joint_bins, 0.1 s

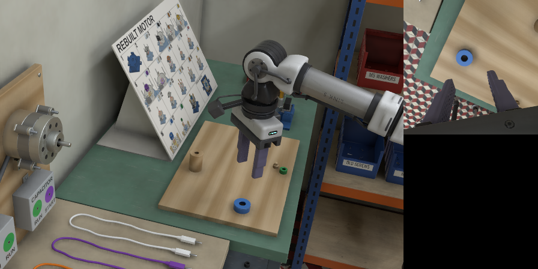R joints -85 99 80 101 78 98 125, 654 275 116, 0 -1 -100, 60 -80 0, 47. Torso joints 589. Camera 635 1193 737, 11 -84 -53, -98 -18 8

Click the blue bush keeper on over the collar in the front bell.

127 125 132 129 132 125 129 110 128
